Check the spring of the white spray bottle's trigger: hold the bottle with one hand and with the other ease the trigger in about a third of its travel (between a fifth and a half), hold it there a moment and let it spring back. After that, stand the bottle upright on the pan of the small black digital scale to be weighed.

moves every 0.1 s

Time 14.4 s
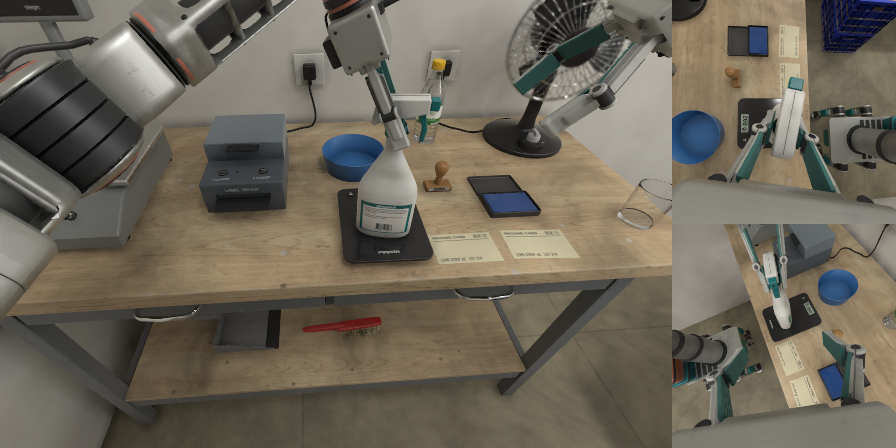C544 R569546360439579509515500599135e637552299 L524560367543590494485500401032e440533317

hold
hold
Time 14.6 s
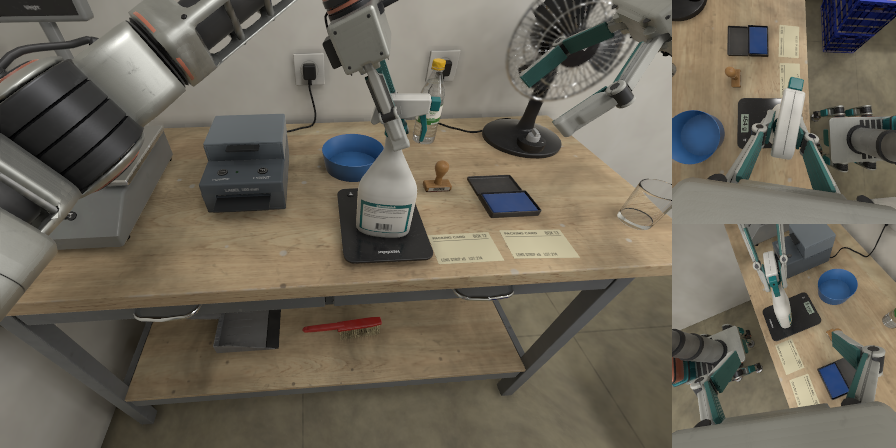C544 R569546360439578509515500599144e637552298 L524560367543590494485500401032e440533317

L499500500
hold
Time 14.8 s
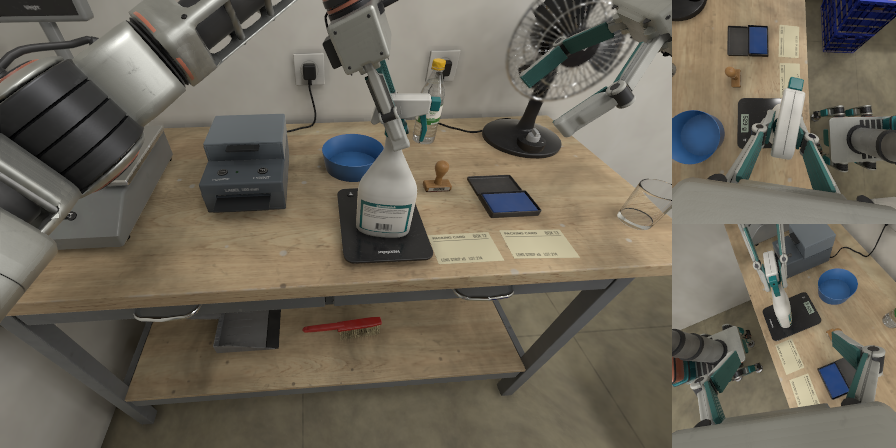C544 R569546360439579509515500599144e637552298 L524560367543590494485500401032e440533317

L500502500500500500540
L500502500500500500540
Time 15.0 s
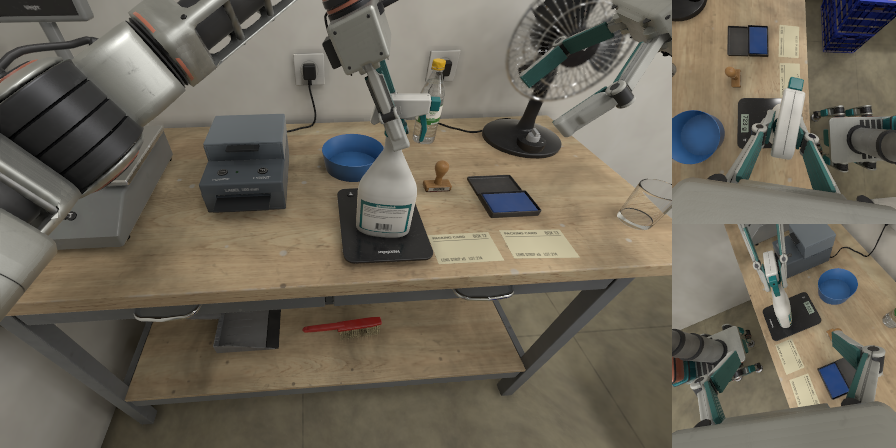C544 R569546360439579509515500599144e637552299 L524560367543590494485500401032e440533317

L500502500500500500540
L500501500500500500538
